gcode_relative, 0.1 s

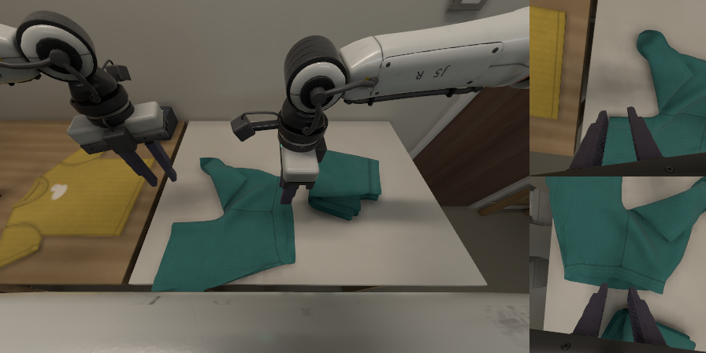R 360 -47 929, 2 3 -100, 100 1 2, 33. L 390 237 941, -3 -3 -100, 30 -95 2, 33. Base. Head 0 54. Camera 143 0 1291, 58 0 -81, 0 -100 0

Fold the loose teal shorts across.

T1 G91 G1 X8.3 Y0.3 Z0.9 A-0.3 B0.6 C0.0 S33.0
T2 G91 G1 X9.2 Y0.7 Z0.5 A0.5 B-0.4 C3.2 S35.7
